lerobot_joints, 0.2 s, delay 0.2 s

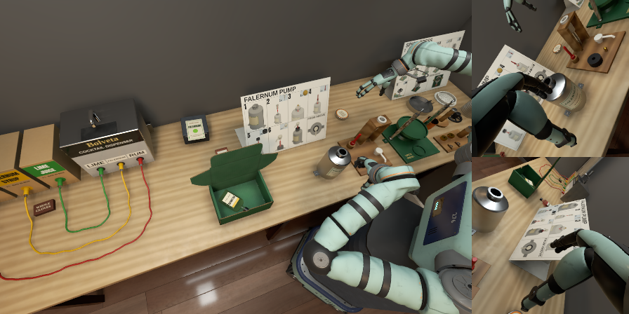R joints 88 109 -77 107 144 -67 -12, 426 -387 1148, 0 1 -100, 73 68 1, 81, tips 13 -10 103, 18 89 104, 3 90 105. L joints 72 33 -44 133 102 -111 79, 317 -27 1102, 0 -1 -100, -50 86 -1, 72, tips 13 3 104, 18 -81 105, 3 -82 105. Torso joints 288. Base. Camera 502 526 1797, 26 -44 -86, -82 -58 5
{"right_j1.pos": 87.9, "right_j2.pos": 108.8, "right_j3.pos": -77.5, "right_j4.pos": 107.4, "right_j5.pos": 144.4, "right_j6.pos": -67.2, "right_j7.pos": -11.6, "right_grip.pos": 100, "right_thumb_x.pos": 12.7, "right_thumb_y.pos": -10.4, "right_thumb_z.pos": 103.3, "right_index_x.pos": 17.8, "right_index_y.pos": 89.1, "right_index_z.pos": 104.2, "right_middle_x.pos": 3.4, "right_middle_y.pos": 89.7, "right_middle_z.pos": 105.2, "left_j1.pos": 72.2, "left_j2.pos": 32.8, "left_j3.pos": -43.8, "left_j4.pos": 133.4, "left_j5.pos": 101.5, "left_j6.pos": -110.7, "left_j7.pos": 79.0, "left_grip.pos": 89, "left_thumb_x.pos": 12.8, "left_thumb_y.pos": 3.1, "left_thumb_z.pos": 104.4, "left_index_x.pos": 17.9, "left_index_y.pos": -81.2, "left_index_z.pos": 105.4, "left_middle_x.pos": 3.3, "left_middle_y.pos": -81.8, "left_middle_z.pos": 105.4, "t1.pos": 288.0, "forward.pos": 0.0, "left.pos": 0.0, "turn_left.pos": 0.0}

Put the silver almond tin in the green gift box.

{"right_j1.pos": 88.0, "right_j2.pos": 108.6, "right_j3.pos": -77.4, "right_j4.pos": 107.5, "right_j5.pos": 144.0, "right_j6.pos": -67.2, "right_j7.pos": -11.1, "right_grip.pos": 100, "right_thumb_x.pos": 12.6, "right_thumb_y.pos": -10.3, "right_thumb_z.pos": 103.3, "right_index_x.pos": 17.8, "right_index_y.pos": 89.0, "right_index_z.pos": 104.3, "right_middle_x.pos": 3.4, "right_middle_y.pos": 89.6, "right_middle_z.pos": 105.3, "left_j1.pos": 71.9, "left_j2.pos": 33.1, "left_j3.pos": -43.5, "left_j4.pos": 133.5, "left_j5.pos": 101.6, "left_j6.pos": -110.6, "left_j7.pos": 78.7, "left_grip.pos": 90, "left_thumb_x.pos": 12.9, "left_thumb_y.pos": 3.8, "left_thumb_z.pos": 104.4, "left_index_x.pos": 17.9, "left_index_y.pos": -81.3, "left_index_z.pos": 105.4, "left_middle_x.pos": 3.4, "left_middle_y.pos": -82.0, "left_middle_z.pos": 105.4, "t1.pos": 288.0, "forward.pos": -15.9, "left.pos": -35.1, "turn_left.pos": 1.4}
